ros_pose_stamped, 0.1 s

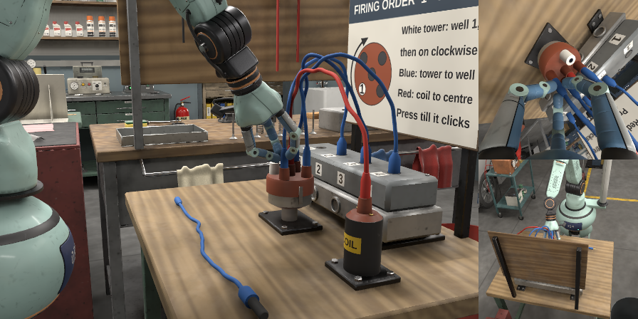R 468 -64 153, 49 12 -87, 86 11 50, 15, tips 0 -11 143, 16 7 145, -17 9 145. Base. Camera 102 -856 326, 33 92 -21, 94 -34 -1
pose: {position: {x: 0.4683, y: -0.0643, z: 0.1526}, orientation: {x: 0.631, y: 0.731, z: 0.212, w: 0.149}}
gripper: {position: 0.0154}
thumb: {thumb_x: 0.0000, thumb_y: -0.0112, thumb_z: 0.1430}
index: {index_x: 0.0156, index_y: 0.0066, index_z: 0.1449}
middle: {middle_x: -0.0167, middle_y: 0.0092, middle_z: 0.1450}
base: {forward: 0.0000, left: 0.0000, turn_left: 0.000}

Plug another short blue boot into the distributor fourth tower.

pose: {position: {x: 0.4578, y: -0.0669, z: 0.1775}, orientation: {x: 0.631, y: 0.731, z: 0.212, w: 0.149}}
gripper: {position: 0.0182}
thumb: {thumb_x: 0.0000, thumb_y: -0.0152, thumb_z: 0.1450}
index: {index_x: 0.0166, index_y: 0.0076, index_z: 0.1459}
middle: {middle_x: -0.0167, middle_y: 0.0092, middle_z: 0.1460}
